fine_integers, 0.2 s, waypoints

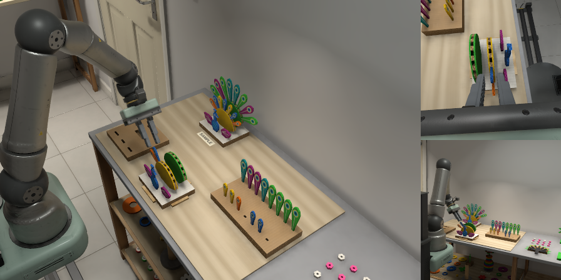R 415 29 141, -1 -62 -79, -100 1 0, 19. Camera 12 -855 971, 43 62 -65, 82 -58 0
41532,2911,14098,18265,-18476,6310,1851

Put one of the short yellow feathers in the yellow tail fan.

42589,941,16098,18256,-18475,6310,1851
